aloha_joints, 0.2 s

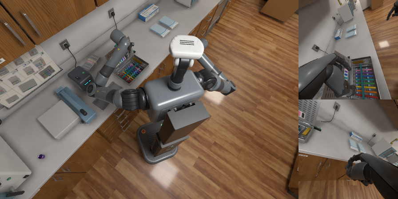R joints -15 53 11 135 43 -77 26, 460 -370 173, 0 0 -100, 100 0 0, 0, tips 35 77 94, 29 110 121, 6 40 64, -13 37 60. L joints 43 46 -25 123 61 -99 33, 525 115 280, -17 4 -98, -86 48 17, 29, tips 17 -15 124, 26 -77 125, 6 -44 75, -13 -40 66. Torso joints 757. Base. Camera -256 279 1121, 40 -19 -90, -36 -93 4
[0.743, 0.798, -0.437, 2.155, 1.062, -1.725, 0.572, 0.30, 0.017, -0.015, 0.124, 0.026, -0.077, 0.125, 0.006, -0.044, 0.075, -0.013, -0.040, 0.066, -0.266, 0.924, 0.186, 2.364, 0.753, -1.337, 0.461, 0.00, 0.035, 0.077, 0.094, 0.029, 0.110, 0.121, 0.006, 0.040, 0.064, -0.013, 0.037, 0.060, 0.757, 0.000, 0.000, 0.000]

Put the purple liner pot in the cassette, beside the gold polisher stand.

[0.755, 1.030, -0.409, 2.226, 1.251, -1.750, 0.724, 0.27, 0.017, -0.017, 0.124, 0.025, -0.074, 0.125, 0.006, -0.044, 0.075, -0.013, -0.040, 0.067, -0.266, 0.925, 0.189, 2.367, 0.754, -1.340, 0.462, 0.00, 0.035, 0.077, 0.095, 0.030, 0.110, 0.121, 0.006, 0.040, 0.065, -0.013, 0.037, 0.059, 0.756, 0.000, 0.000, 0.000]
